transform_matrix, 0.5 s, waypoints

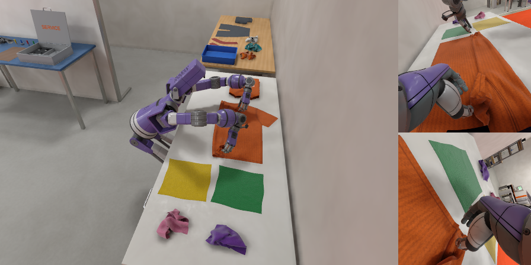R 539 -262 860, -44 0 -90, 15 -99 -7, 35, tips 15 22 124, 21 72 125, 4 72 125, -13 72 122. L 598 217 870, -32 -1 -95, -23 97 7, 35, tips 15 -22 124, 21 -72 125, 4 -72 125, -12 -72 122. Base. Camera 551 -1380 1956, -13 74 -66, 98 19 2
right matrix: 0.886 0.148 -0.438 0.539 0.164 -0.986 -0.003 -0.262 -0.433 -0.069 -0.899 0.860; gripper: 0.035; thumb: 0.015 0.022 0.124; index: 0.021 0.072 0.125; middle: 0.004 0.072 0.125; ring: -0.013 0.072 0.122
left matrix: -0.919 -0.228 -0.323 0.598 -0.238 0.971 -0.007 0.217 0.315 0.070 -0.947 0.870; gripper: 0.035; thumb: 0.015 -0.022 0.124; index: 0.021 -0.072 0.125; middle: 0.004 -0.072 0.125; ring: -0.012 -0.072 0.122
base: 0.000 0.000 0.000

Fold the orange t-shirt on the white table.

right matrix: 0.782 0.598 -0.173 0.552 0.602 -0.798 -0.037 -0.281 -0.160 -0.075 -0.984 0.918; thumb: 0.015 0.021 0.124; middle: 0.004 0.073 0.125
left matrix: -0.703 -0.701 -0.120 0.597 -0.702 0.711 -0.039 0.234 0.113 0.057 -0.992 0.929; index: 0.021 -0.071 0.125; middle: 0.004 -0.072 0.126; ring: -0.012 -0.072 0.121
